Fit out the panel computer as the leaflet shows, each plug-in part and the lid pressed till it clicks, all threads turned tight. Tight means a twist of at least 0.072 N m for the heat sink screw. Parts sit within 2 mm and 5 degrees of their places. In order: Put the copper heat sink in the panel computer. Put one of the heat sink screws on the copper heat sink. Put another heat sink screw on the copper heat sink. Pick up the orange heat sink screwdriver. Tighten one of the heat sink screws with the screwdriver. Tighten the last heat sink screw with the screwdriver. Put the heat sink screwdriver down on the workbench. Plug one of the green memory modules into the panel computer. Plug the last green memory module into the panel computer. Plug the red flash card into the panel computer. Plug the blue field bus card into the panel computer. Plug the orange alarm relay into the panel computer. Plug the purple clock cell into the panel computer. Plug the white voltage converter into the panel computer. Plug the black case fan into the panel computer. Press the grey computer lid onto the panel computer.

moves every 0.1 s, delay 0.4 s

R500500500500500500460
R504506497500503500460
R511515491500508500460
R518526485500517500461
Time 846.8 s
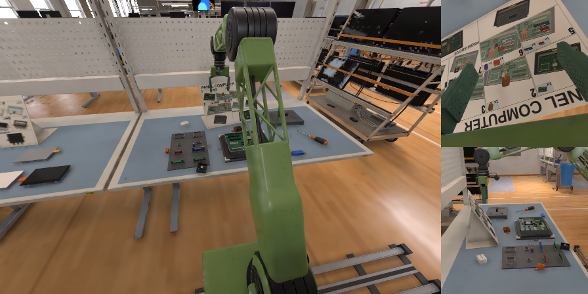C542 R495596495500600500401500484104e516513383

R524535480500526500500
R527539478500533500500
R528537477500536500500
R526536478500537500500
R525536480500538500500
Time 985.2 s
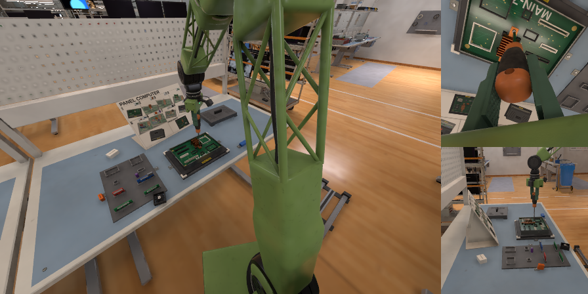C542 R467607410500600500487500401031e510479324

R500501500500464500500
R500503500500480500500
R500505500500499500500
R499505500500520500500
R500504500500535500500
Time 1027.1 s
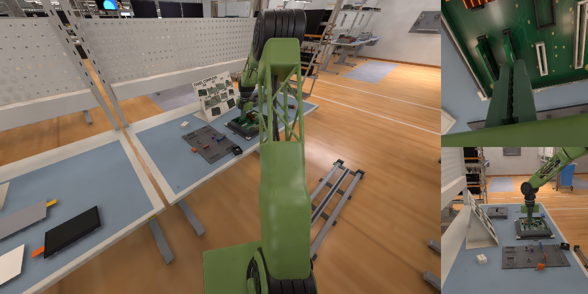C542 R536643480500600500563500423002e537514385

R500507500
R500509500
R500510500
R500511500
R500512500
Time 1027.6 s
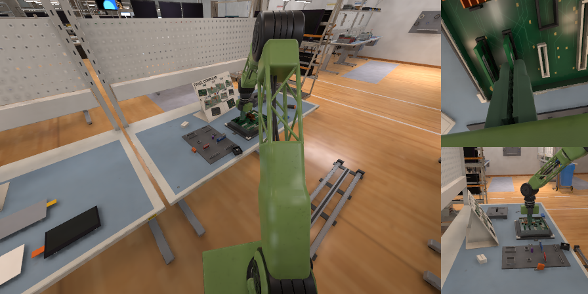C542 R536646480500600500563500423002e537515386

hold
hold
R500504500
R500501500500500500510
R500501500500500500507
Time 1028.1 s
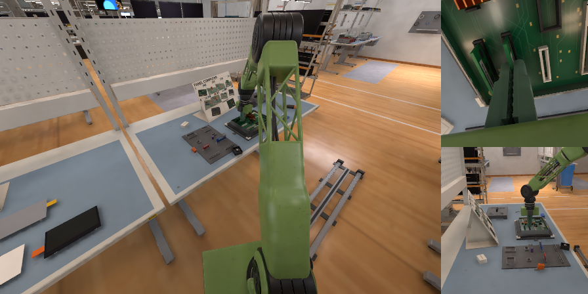C542 R536648481500600500563500423002e537516388

hold
R500500500
hold
hold
hold
R499487499
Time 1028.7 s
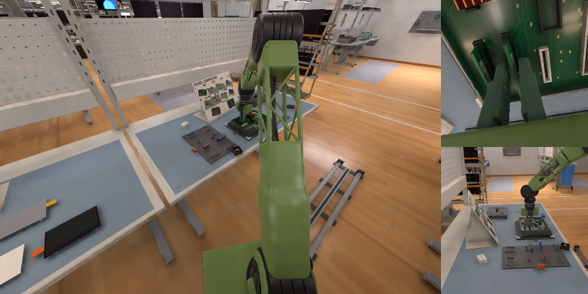C542 R536648480500600500563500423013e537516387

R495475495500500500505
R480475479
R465485464
R456493454
R454498451
R453501451
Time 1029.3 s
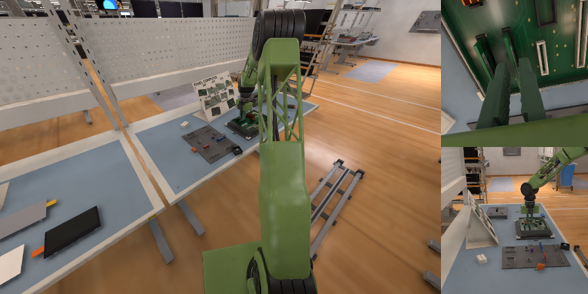C542 R535642479500600500563500423016e537513385

R452502450
R452502450
R452502450
R453502450
R454502451
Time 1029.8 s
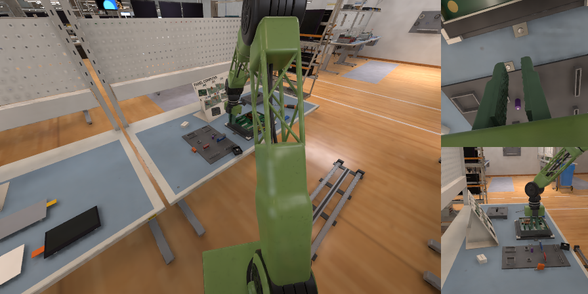C542 R513639456500600501563500423018e525501369

R457504455499499500500
R462506461
R474510474
R487512486
R496509495
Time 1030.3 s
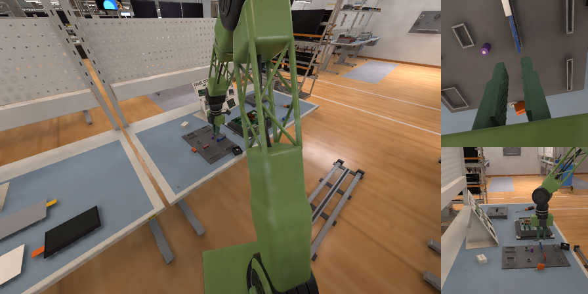C542 R487640430500600501563500423018e511493354

R498503499
hold
hold
R499513500500501500500
R497524500
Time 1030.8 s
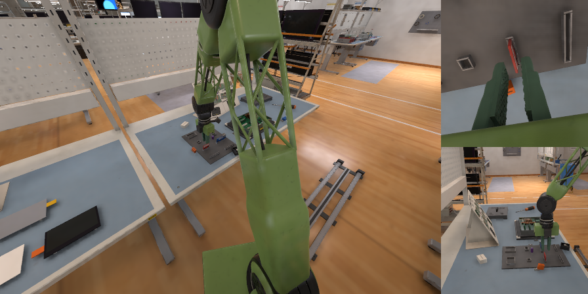C542 R475645417500600500564500423018e504492349

R497527501
R499519500
R500511500
hold
hold
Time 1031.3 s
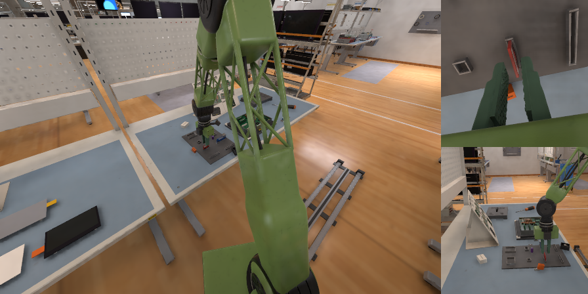C542 R474650417500600500563500423018e502494353

R500500500500500500482
hold
hold
hold
hold
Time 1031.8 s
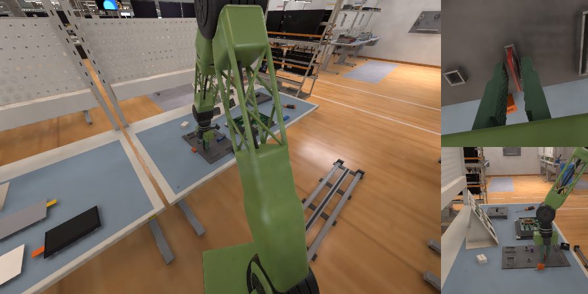C542 R474655417500600500563500423018e500497357

hold
hold
hold
R500486500
R503472503
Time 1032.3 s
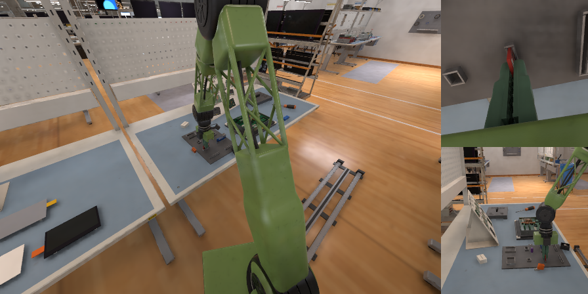C542 R474655417500600500563500423002e500497357

R517466514
R533473528
R545482538
R551490542
R553496544
R553496545501500500500
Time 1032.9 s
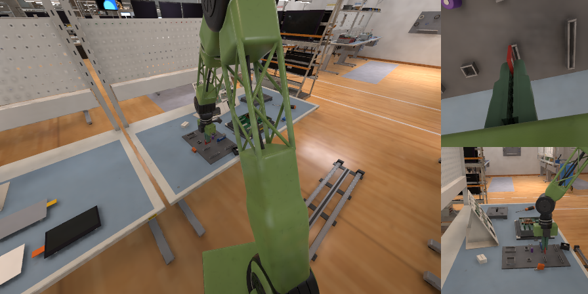C542 R479644421500600500564500423002e504493352

R553496545
R553497545
R553497544
R552498543
R549500541
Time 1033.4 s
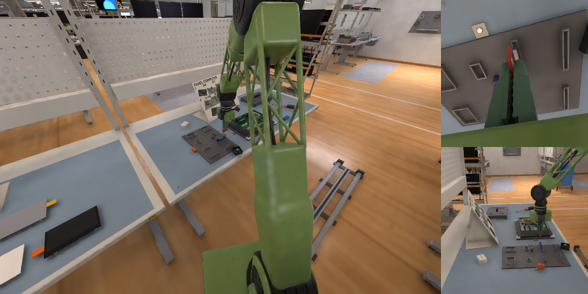C542 R507639444499600500563500423002e520496361

R542504536
R527510523
R512515510
R502511503
hold
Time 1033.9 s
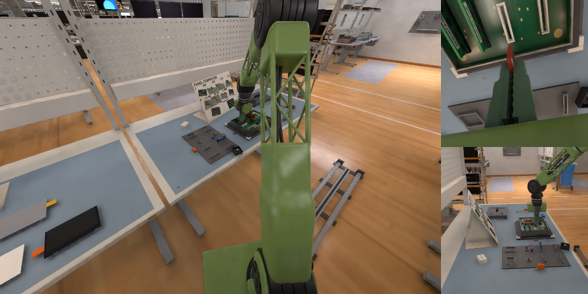C542 R534639467499600500564500423002e535504374

hold
hold
R500502500
R500505499
R499507499
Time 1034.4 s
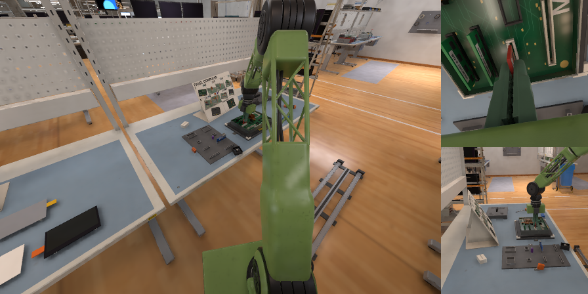C542 R539643471500600500563500423002e539509380

R499508500
R500508500
R500509500
R500510500
R500510500
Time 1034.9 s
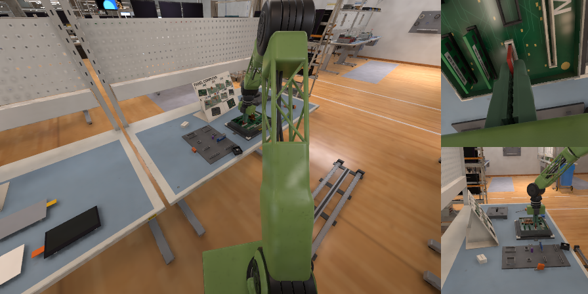C542 R539645471500600500563500423002e539509381

hold
hold
R500504500
R500501500500500500510
R500500500500500500507
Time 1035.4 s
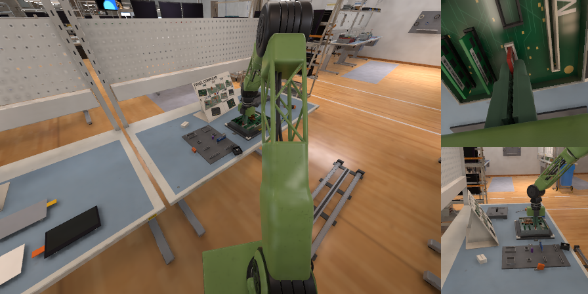C542 R539648471500600500563500423002e539511382

hold
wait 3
R500487500
R497474497500500500505
R482472484
R466481471
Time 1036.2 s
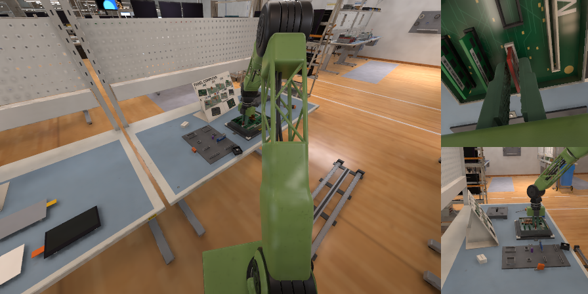C542 R539647471500600500563500423013e539511382

R455491462
R451498458
R449503457499499500500
R450504457
R454506460
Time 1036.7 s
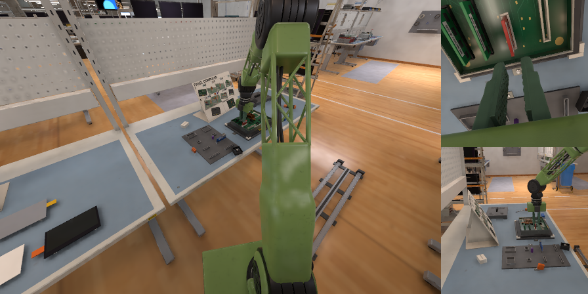C542 R532638465500600501563500423018e535503373

R461508466
R475512478
R488515490
R496511497
hold
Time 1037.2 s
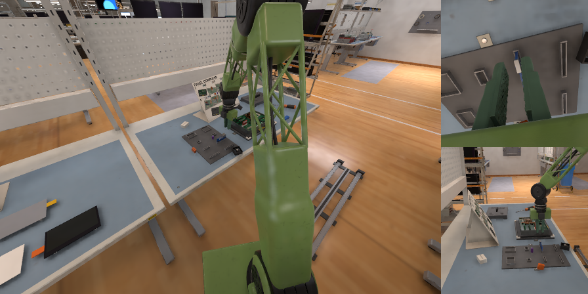C542 R505639442500600500564500423018e521495360

hold
hold
hold
hold
R499514500
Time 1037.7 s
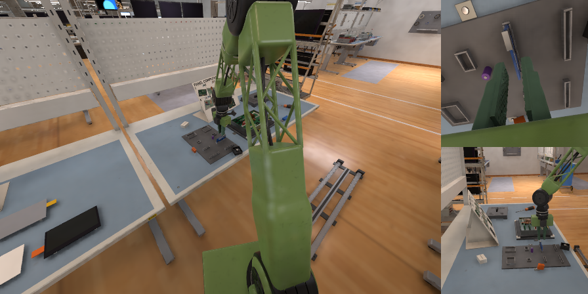C542 R498644436500600500564500423018e516496360

R498526500500501500500
R498529501
R499520499
R500511499
R500504500
hold
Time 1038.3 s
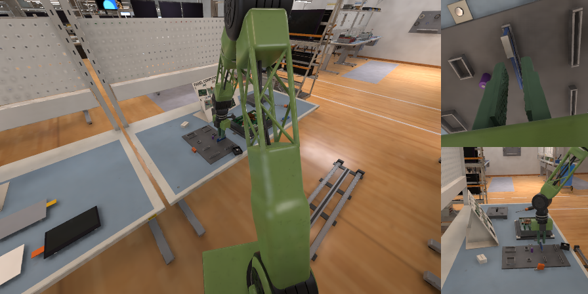C542 R497651436500600500564500423018e515498363

R500500500500500500482
R500500500
hold
hold
hold
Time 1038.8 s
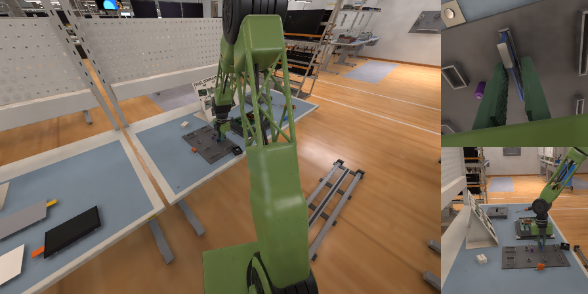C542 R497655436500600500563500423018e514501367

hold
hold
hold
R501486501
R505473503
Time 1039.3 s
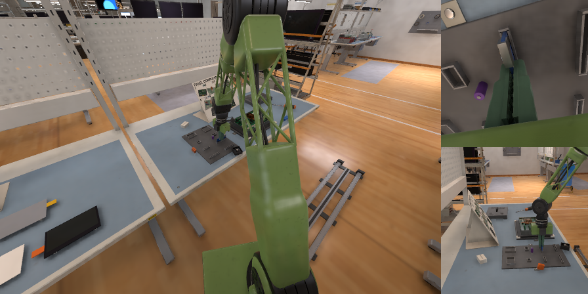C542 R497655436500600500563500423002e514501367

R521466511
R538470521
R550474527
R555477529
R557480531
R557481532
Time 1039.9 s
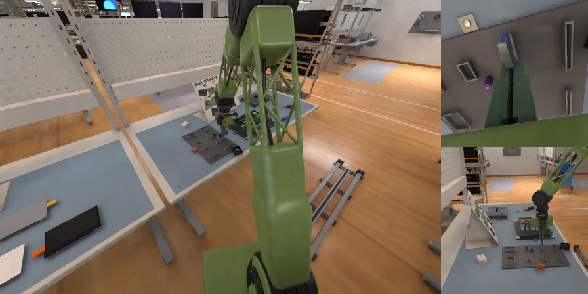C542 R503644439500600500564500423002e518497362

R557483532
R555490530
R543510523
R528528515
R513532507
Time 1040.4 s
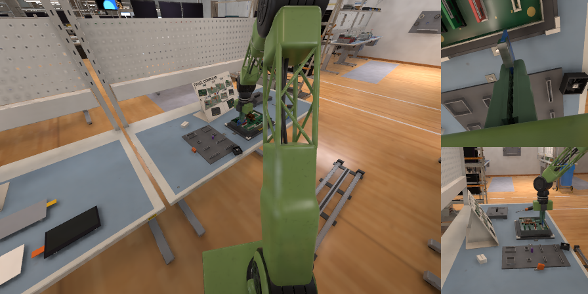C542 R533632456499600500563500423002e534497365

R504525502
R500513500
hold
hold
hold
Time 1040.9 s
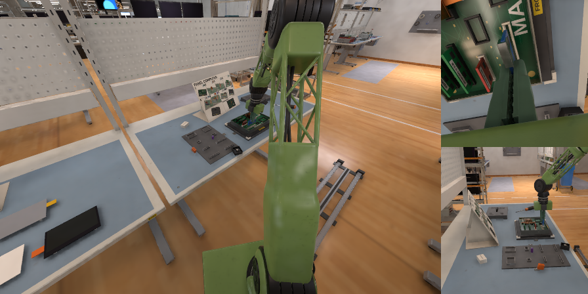C542 R550641464500600500563500423002e545504374

R500502500
R500505500
R500507500
R500507500
R500508500
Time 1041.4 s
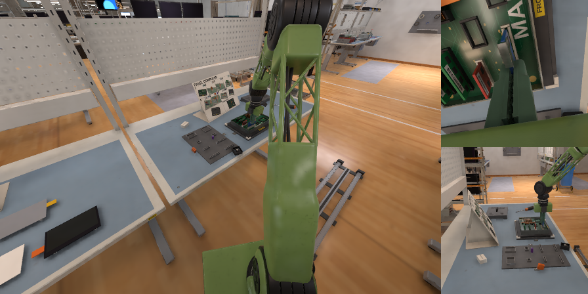C542 R550643465500600500563500423002e545506376

R500510500
R500510500500500499500
R500509500
R501508500
hold
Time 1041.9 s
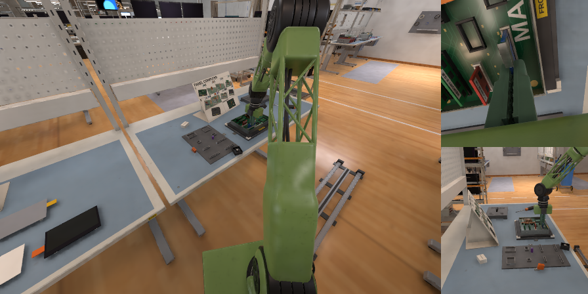C542 R550646465500600500563500423002e545507378

hold
R500504500
R500501500500500500510
R501500500500500500507
hold
R500500500
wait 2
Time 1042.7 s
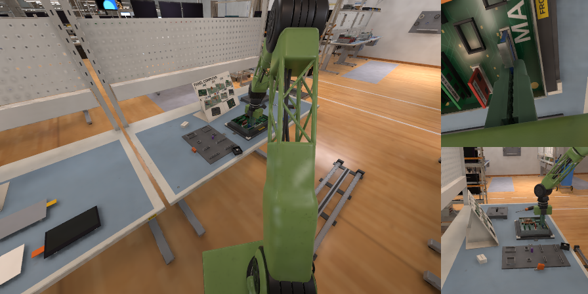C542 R550647465500600500564500423003e545507378

R500487500
R497475498500500500513
R483471489501504500500
R466478480500510501500
R452488472500516503500
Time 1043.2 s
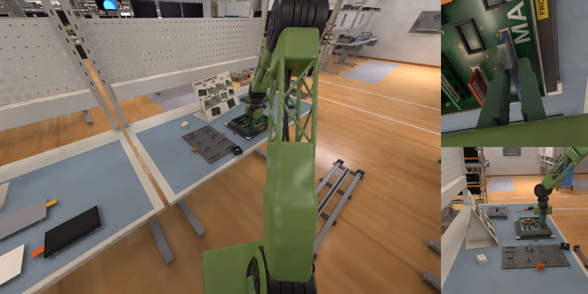C542 R550647464500600500563500423013e545507378

R446498468500521504500
R444504467500526505500
R443505467500529506500
R443505467500531506500
R443505467500532506500
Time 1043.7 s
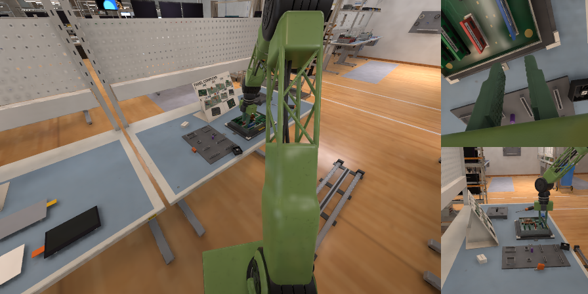C542 R534636455498600501549502413026e538499367

R443505468500533506500
R443505468500533507500
R443506468501532507500
R444505468501530506500
R444505468500528505500
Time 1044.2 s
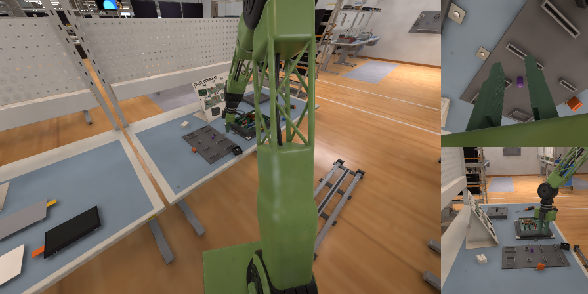C542 R504639438490599506494505400026e525493357

R446506469500525505500
R451507471500520505500
R459508475500515504500
R473511485500509502500
R486512492500504501500
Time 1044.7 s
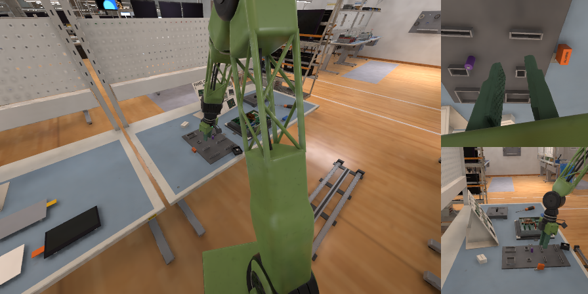C542 R473642421485598514441503419026e510489346

R495509498
hold
hold
hold
R500500500
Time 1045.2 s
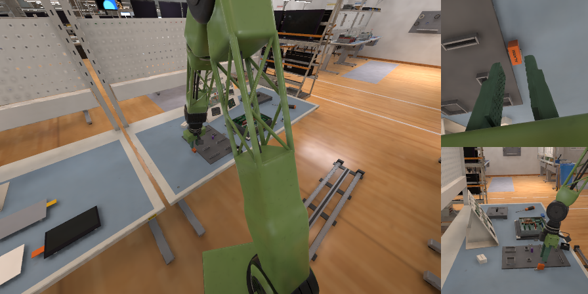C542 R457647411484597518426501432026e498489342

hold
R499506501499501500500
R497517504499502500500
R496523505
R497521504
R498514502
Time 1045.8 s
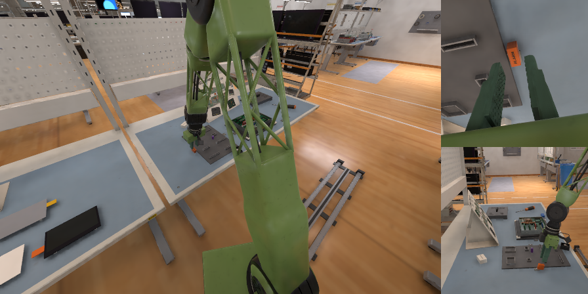C542 R457647412484597518426500432026e498490343

hold
hold
R500500500500500500474
hold
R500500500
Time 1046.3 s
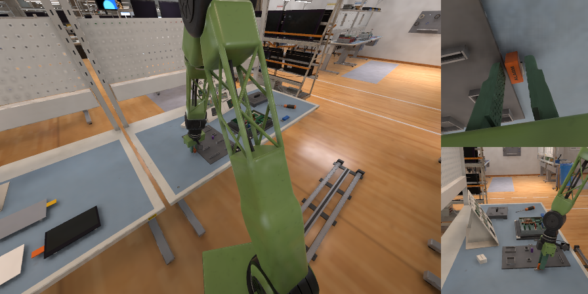C542 R456657413484597517425500434026e494495351

hold
hold
hold
hold
hold
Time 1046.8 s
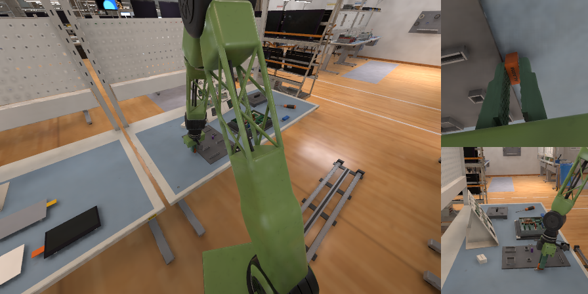C542 R456657413484597517425500434013e493496351

R503488502
R508477506500498500500
R523475515500493499500
R538481527499488498500
R548485534499483497500
R552486535500479496500
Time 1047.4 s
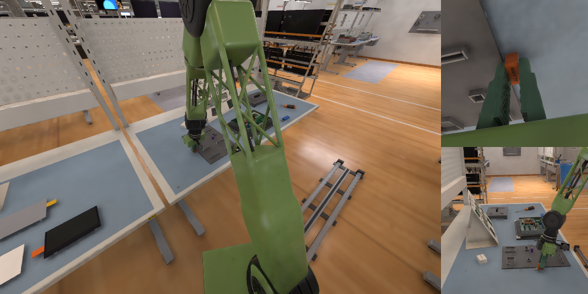C542 R456655414484597517425500434012e494495350

R553488536500476495500
R553489536500474495500
R553489537500472495500
R554489536500471495500
R554488537500470495500
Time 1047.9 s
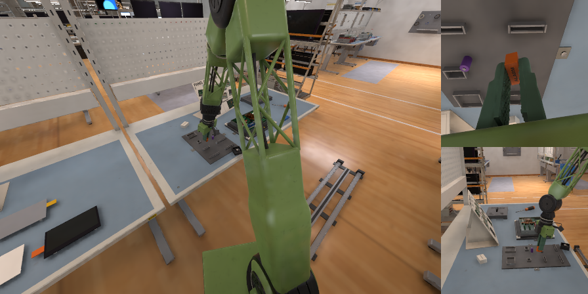C542 R476645427484598513445502417012e509492352

R553488537500470494500
R553489537500470494500
R553489537500471495500
R554488537501473495500
R554490537501475495500
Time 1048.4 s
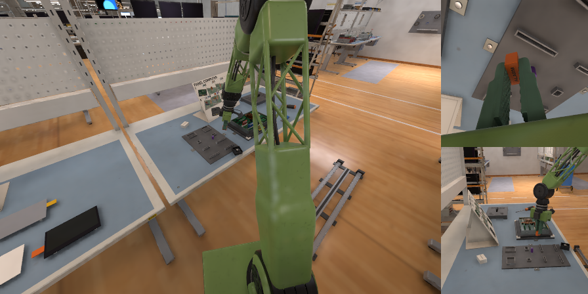C542 R505638447488599505494504400012e525495361

R554493537500478496500
R551500536500481496500
R538516527501487497500
R522531516501493498500
R509533508500497499500
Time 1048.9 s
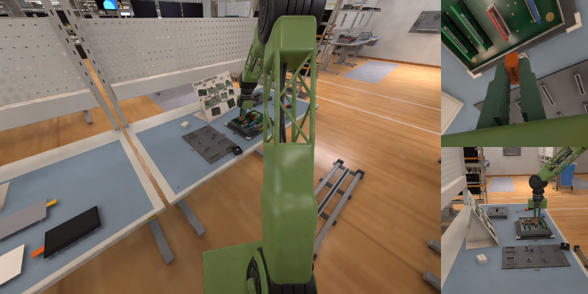C542 R535632467496600500546502411012e538502372

R502524502
R499511499
R499503500501500500500
R499500500
hold
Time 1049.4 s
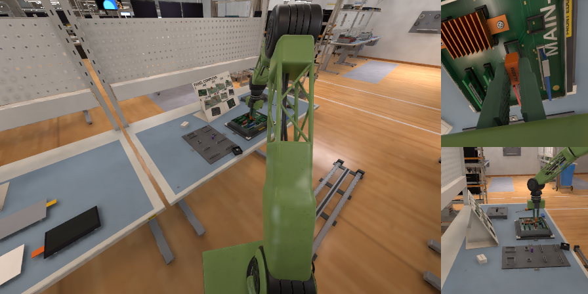C542 R552641479500600499563500423012e546513383

hold
R500502500
R500505500
R500507500
R500507500
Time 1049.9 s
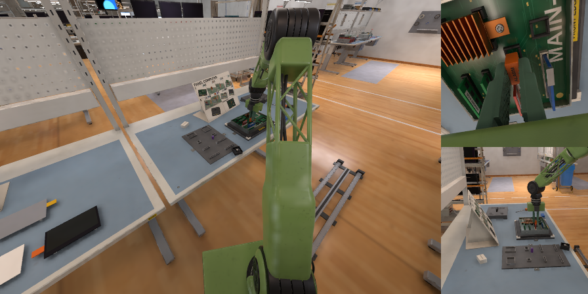C542 R552644479500600500564500423012e546514385

R500508500
R500510501
R500511501
R500512501
hold
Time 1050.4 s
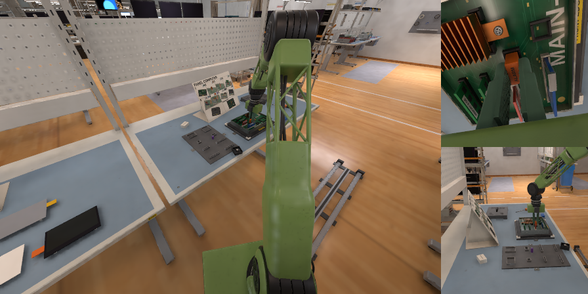C542 R552647479500600500564500423012e546515386

hold
R500504501
R500501501500500500511
hold
R500500500
hold
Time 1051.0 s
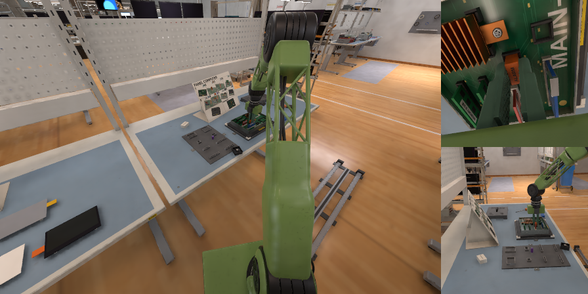C542 R552649479500600500564500423012e546515387

hold
hold
R500487500
R497474499500499500503
R483469491500496500500
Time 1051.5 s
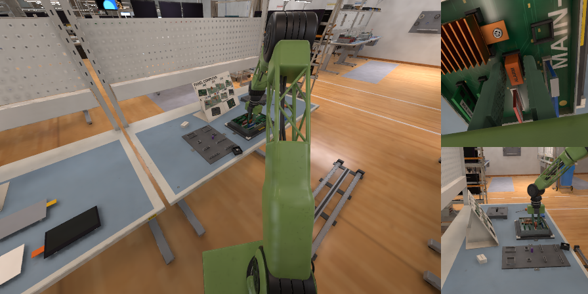C542 R552648479500600500564500423024e546515387

R466474482500493500500
R452485474500488500500
R446495471500483500500
R443503470500480500500
R442503469500478500500
